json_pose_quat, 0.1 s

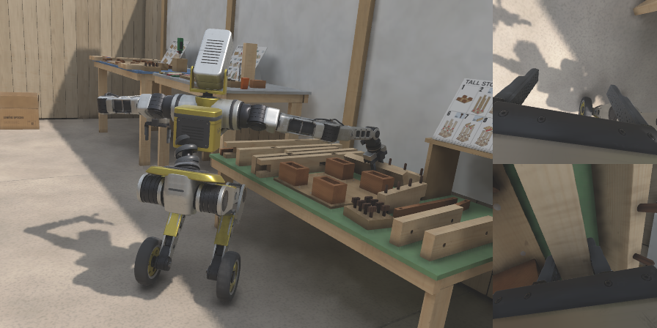R 405 -762 77, 31 -31 -90, 65 -62 44, 38. L 367 368 97, 0 0 -100, 0 -100 0, 110. Base. Camera -1673 -553 595, 94 20 -26, 23 -97 8
{"right": {"position": [0.405, -0.762, 0.077], "rotation": [0.207, 0.897, 0.382, 0.084], "gripper": 0.038}, "left": {"position": [0.367, 0.368, 0.097], "rotation": [0.001, -1.000, 0.000, 0.000], "gripper": 0.110}, "base": [0.000, 0.000, 0.000]}

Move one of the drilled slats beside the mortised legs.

{"right": {"position": [0.404, -0.762, 0.096], "rotation": [0.209, 0.897, 0.380, 0.089], "gripper": 0.000}, "left": {"position": [0.367, 0.368, 0.096], "rotation": [0.000, -1.000, 0.000, 0.000]}}
